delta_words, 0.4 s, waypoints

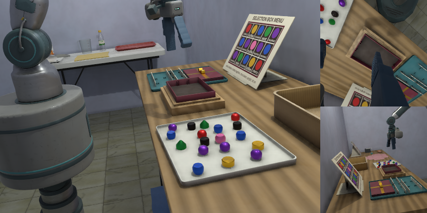R 24 152 1026, 0 100 0, -45 0 89, 90. Base. Camera 376, -4 33 94, 99 11 0

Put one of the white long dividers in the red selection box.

R left 9 down 11 away 34 cw 9 close 40 B500500500
